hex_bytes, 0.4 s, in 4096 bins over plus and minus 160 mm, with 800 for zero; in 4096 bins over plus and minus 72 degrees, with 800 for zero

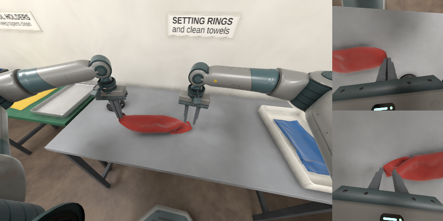R 125 457 410, 1 100 0, -96 0 29, 36. L -244 438 431, 0 100 0, -100 0 -3, 3. Base. Camera 1350, 0 68 73, 100 0 0

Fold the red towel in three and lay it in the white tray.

8007F5915800800800B89800800800800800800F73800800800
